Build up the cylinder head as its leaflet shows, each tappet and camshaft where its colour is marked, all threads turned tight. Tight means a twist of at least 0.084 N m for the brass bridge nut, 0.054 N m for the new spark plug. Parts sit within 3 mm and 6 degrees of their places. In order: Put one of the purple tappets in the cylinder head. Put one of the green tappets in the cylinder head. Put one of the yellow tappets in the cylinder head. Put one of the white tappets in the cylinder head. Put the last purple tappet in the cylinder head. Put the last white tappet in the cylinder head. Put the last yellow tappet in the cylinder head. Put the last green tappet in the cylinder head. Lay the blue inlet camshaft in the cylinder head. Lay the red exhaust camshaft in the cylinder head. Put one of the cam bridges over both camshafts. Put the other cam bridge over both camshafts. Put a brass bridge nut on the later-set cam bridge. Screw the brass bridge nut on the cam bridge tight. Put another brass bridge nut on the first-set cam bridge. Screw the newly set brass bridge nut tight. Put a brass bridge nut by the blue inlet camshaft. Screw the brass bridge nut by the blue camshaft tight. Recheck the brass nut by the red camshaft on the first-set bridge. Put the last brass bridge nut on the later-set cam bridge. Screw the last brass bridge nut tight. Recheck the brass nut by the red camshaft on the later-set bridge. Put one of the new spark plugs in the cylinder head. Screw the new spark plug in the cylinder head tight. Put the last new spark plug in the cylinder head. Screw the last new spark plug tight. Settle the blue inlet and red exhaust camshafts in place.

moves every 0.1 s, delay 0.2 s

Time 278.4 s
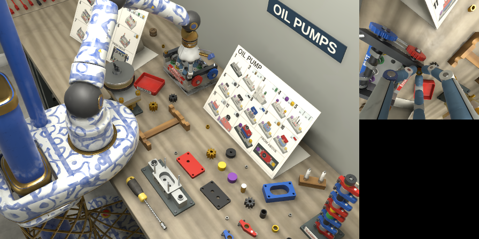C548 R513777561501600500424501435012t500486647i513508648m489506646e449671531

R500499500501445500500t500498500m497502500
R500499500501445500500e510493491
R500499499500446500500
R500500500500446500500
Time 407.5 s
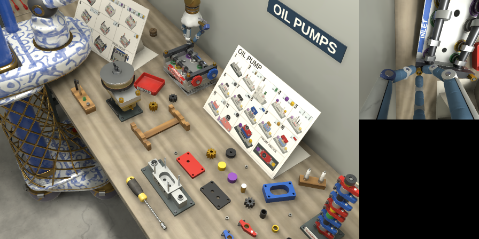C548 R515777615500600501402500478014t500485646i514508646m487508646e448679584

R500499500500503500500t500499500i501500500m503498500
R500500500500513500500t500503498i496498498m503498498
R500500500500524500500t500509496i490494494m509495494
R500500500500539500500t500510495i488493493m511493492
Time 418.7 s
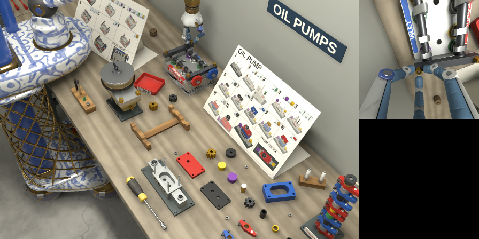C548 R515777615500600500400500507020t500482646i516509647m485509646e448678586

R500500500500490500500
R499500500500496500500
hold
hold
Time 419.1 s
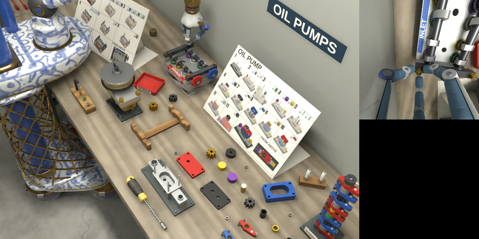C548 R515778615500600500402500481020t500482646i516509647m485509646e448679584

hold
Rt500504500i496498500m504498500
R500499500500501500500
R500499500500502500500t500504501i496497500m504498500
Rt500504501i495497500m504497500
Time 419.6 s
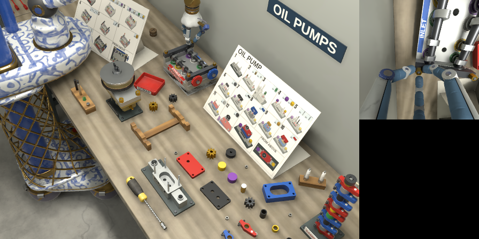C548 R515778615500600500402500481017t500483646i514508647m486508647e448679584

R500500499500502500500t500499500m504497500
R500500500500504500500i500500499m504497500
R500500500500513500500t500504498i496498498m503498498
R500500500500524500500t500510496i490494494m509495494
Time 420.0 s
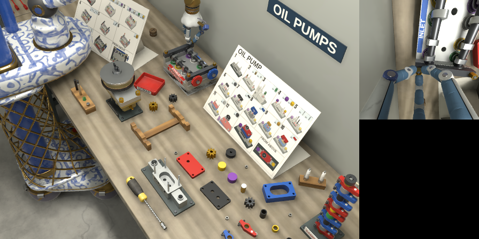C548 R515777615500600500401500484011t500485647i511506648m489506647e448679585

R500500500500538500500t500512495i486492492m511493492
R500500500500550500500t500511495m512493492
R500500500500554500500t500512495i485492492m513492492
R500499500499555500500t500513494i484491491m515491491
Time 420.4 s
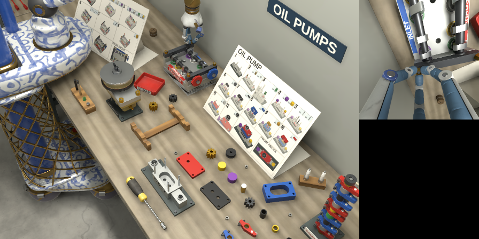C548 R515778615500600501405500530008t500487646i510506646m490506646e448678587

R500499500499555500500t500514494i483491490m515490490
R500500499500556500500
R499500499500556500500t500513493
R499500500500555500500
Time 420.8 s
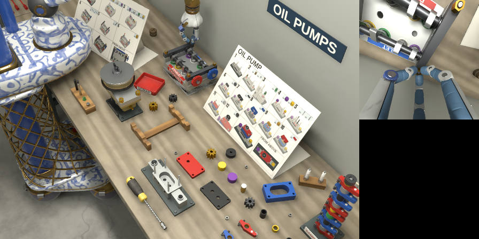C548 R515778615500600500459500591007t500488647i510506647m490506646e446676593

R500500500500555500500
R500500500500555501500
R500500500500555501500
R499500500499555500500
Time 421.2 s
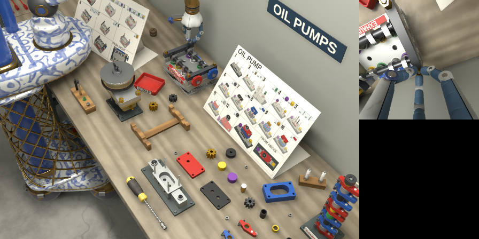C548 R515778615500600500542499591007t500488646i509507647m490506646e445675598

R499500500499556500500
R499500499500556500500m515491490
R499500499500555500500
R500500500500555500500
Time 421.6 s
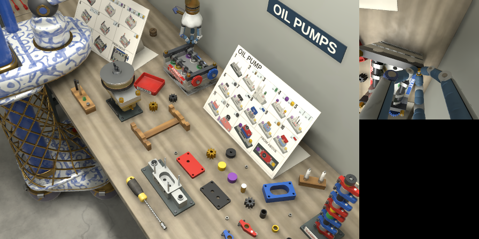C548 R515778614500600500596500528007t500488646i509507647m490506646e444675605

R500500500500555501500i484489489m516490490
R500499499500553501500
R500499500499541500500
R499500500499528500500
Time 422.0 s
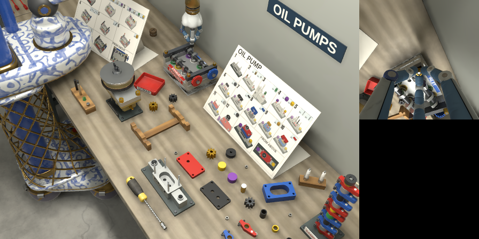C548 R515778614500600501585501447007t500488646i510506647m490506646e443676610

R499500500500514500500
hold
hold
R500499500500499500500t500510495i487493492m512493493
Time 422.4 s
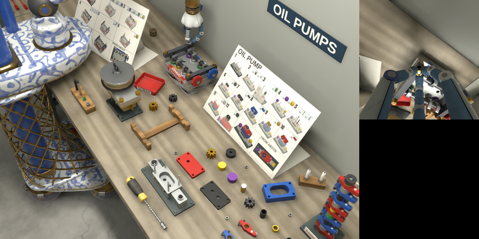C548 R515778614500600500560500420007t500488646i510506647m490506646e443676613

R500499500500497500500t500503499i495497498m504498498
R500500500500490500500t500499500i501500500m499500500
R500499500500480500500t500499500i501500500m499501500
R499499500500465500500t500498500i502500500m499501500
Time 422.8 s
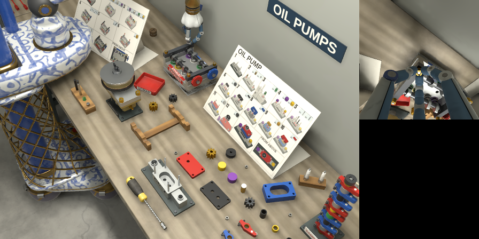C548 R515778614500600500564500423008t500487647i510507647m490507647e443676613

R499498500500452500500t500498499i502501499m499501499
R500498500501446500500t500496499i504501499m497502499
R500499500501445500500i503501499m497502499
R500500500500445500500t500498500
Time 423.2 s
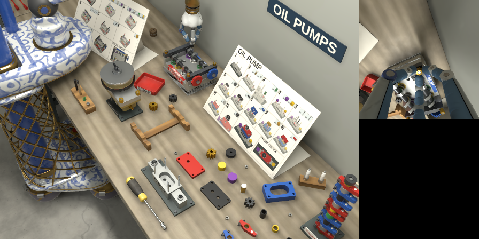C548 R515777614500600500596500472014t500485646i513509647m487508647e443675610

R500500500500445500500
R500500500501445500500t500500501m499500501
R499499500501445500500
R499499500500445500500
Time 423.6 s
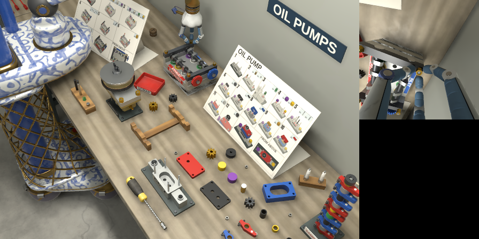C548 R515777614500600500585500553019t500482646i515509646m485509646e444675604

R500500500500445499500
R500500500500445500500
R500500500500445500500
R500500500500445500500
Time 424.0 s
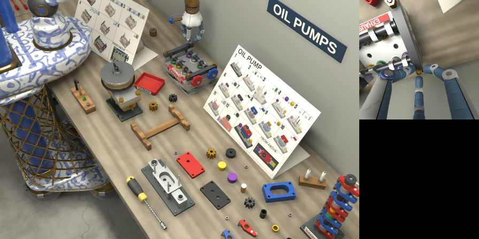C548 R515777615500600500516500599020t500482647i515509646m484509647e445674598

R500500500500445500500
R500500500501445500500
R500500500501445500500
R499500500500445500500
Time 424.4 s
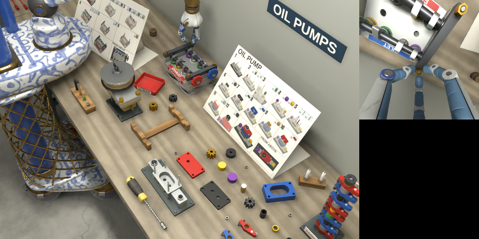C548 R515777615500600500436500577020t500482647i515509646m484509647e446676592

R499500500500447500500
R500500500500457500500t500499500
R500501500500469500500
R500502500500481500500
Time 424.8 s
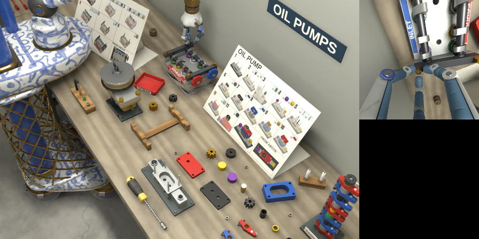C548 R515777615500600500400500507020t500482647i515509646m484509647e447678586

R500501500500490500500
R500500500500496500500
hold
hold
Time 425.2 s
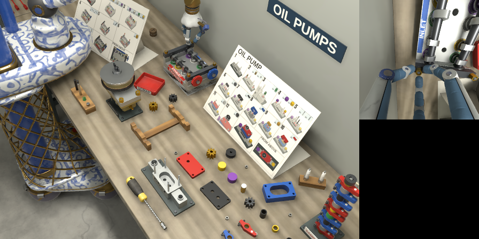C548 R515778615500600500402500481020t500481647i515509646m484509647e448679585

R500499500500499500500t500505500i496497500m505497500
R500499500500497500500
R500500500500496500500t500505500
R500500500500497500500t500505500i496497500m505497500
Rt500501500i496497500m505497500
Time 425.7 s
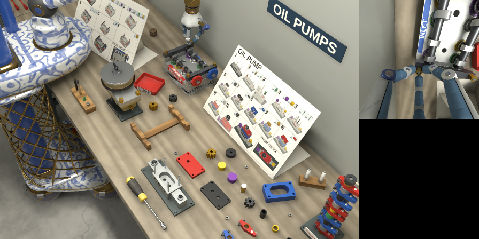C548 R515778615500600500402500478014t500485647i513508647m487508647e448679584

R500500499500503500500i500500499m503498500
R500500499500513500500t500506497i494496496m507496496
R500500500500525500500t500512494i488493492m513493491
R500500500500539500500
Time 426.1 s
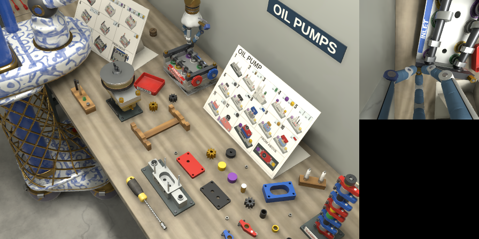C548 R515778615500600500403500478010t500486648i511506647m489506648e448679584

R500500500500550500500m512492492
R500500500500555500500t500512494i486493492m513491491
R500499499500556500500t500513493i485492491m515490490
R500499499499556500500i484492491m515490489
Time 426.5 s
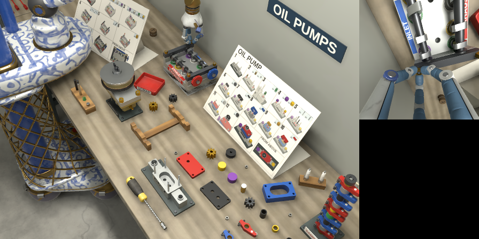C548 R515778615500600500406500534008t500487647i511506646m491506647e448678588

R499499500499557500500i485492491
R499499500500557500500m516489489
R499499499500556500500
R500499499500556500500
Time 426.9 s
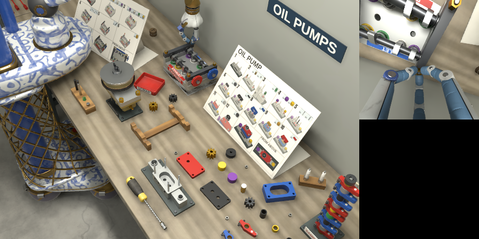C548 R515778615500600500465500594007t500488646i510506646m490506646e446676594

R500499500500556500500
R499499500500556501500
R499499500500557501500
R499499500499557500500
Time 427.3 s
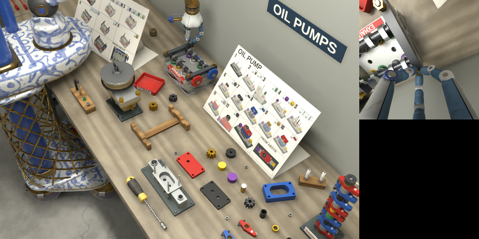C548 R515778614501600501549499587007t500488646i510506646m490506646e445675600

R499499500499556500500
R500499500500556500500
R500499500500557500500
R499499500500557500500
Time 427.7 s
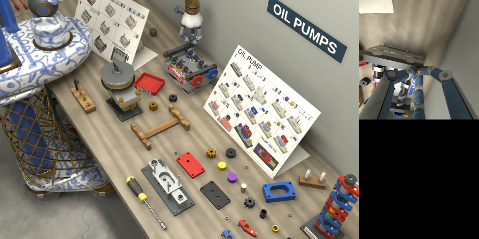C548 R515778614500600500598500520007t500488646i510506646m490506646e444675606

R500499500500554500500
R500499500500542500500
R500499500500528500500
R500499500500513500500
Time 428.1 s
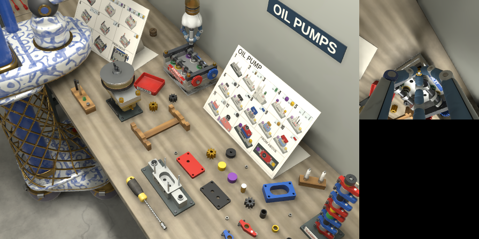C548 R515778614500600500579500439007t500488646i510506646m490506646e443676612

R500499500500504500500t500511495i488493493m514490491
Rt500509496i490494495m511492493
hold
R500499500500499500500t500507497i493496496m509494495
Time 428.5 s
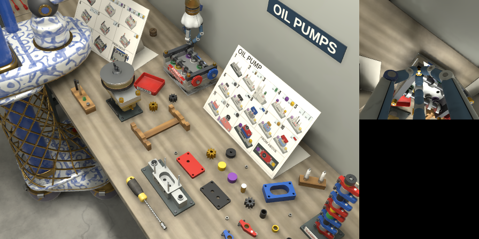C548 R515778614500600500560500420007t500488646i510506646m490506646e443676613

Rt500503499i497498499m503498499
R500499500500497500500t500500499i500500499m499500500
R500500500500490500500t500499500i501501500m499501500
R500500500500480500500t500498499i502501499m499501499
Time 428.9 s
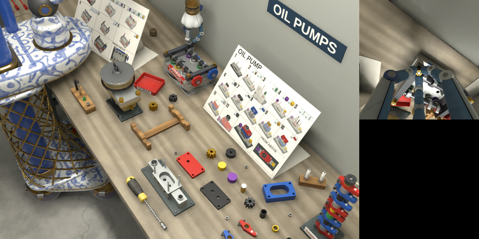C548 R515778614500600500561500420008t500487647i511506646m490506647e443676613

R499499500500465500500t500498500i502501500m499501500
R499498500500452500500t500496500i503502500m497502500
R500498500500446500500t500497500i503501500m497502499
R500499500500445500500
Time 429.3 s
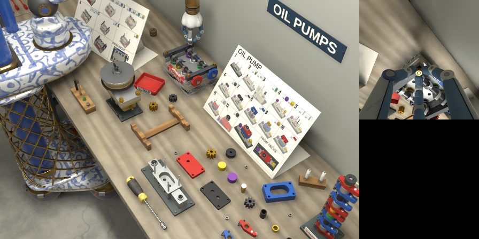C548 R515778614500600500583500444013t500485647i512508646m487507647e443676611

R500500500500445500500m498501500
R500500500501445500500
R500499500501445500500
R500499500500445500500i501500501
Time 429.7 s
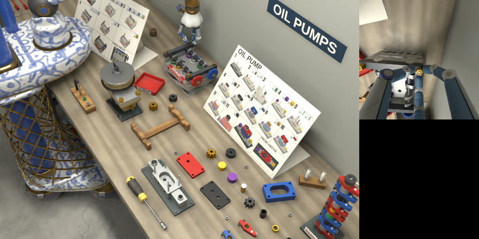C548 R515777614500600500597500524019t500482647i515509646m485509646e444675605

R499500500500445500500
R499500500500445500500
R500500500500445500500
R500500500500445500500
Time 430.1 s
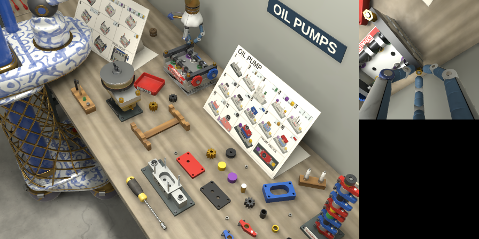C548 R515777614500600500546500589020t500482647i516509647m484509647e445675599

R500500500500445500500
R500500500500445500500
R500500500501445500500
R500500500501445500500
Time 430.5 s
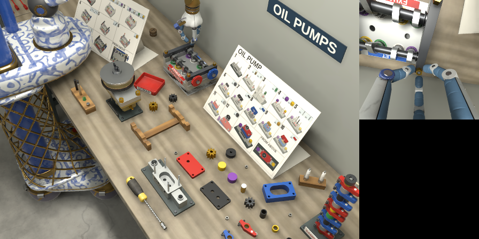C548 R515777615500600500463500593020t500482647i516509647m484509647e446676593

R499500500500445500500
R499500500500447500500
R500500500500457500500
R500501500500469500500
